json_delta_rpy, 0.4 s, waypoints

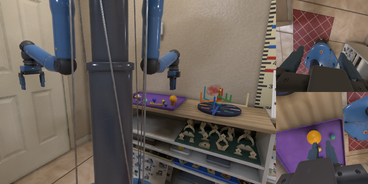R 295 -430 140, -1 -1 -100, -74 67 0, 22. L 279 451 186, 2 3 -100, 76 -65 0, 94. Base. Camera -702 -29 339, 97 -15 -21, -15 -99 -1

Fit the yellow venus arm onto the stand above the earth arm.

{"right": {"position": {"x": 48.9, "y": 88.8, "z": -89.5}, "rotation": {"roll": 0.7, "pitch": -0.3, "yaw": 14.9}}, "left": {"position": {"x": -0.2, "y": 0.1, "z": 0.0}}}
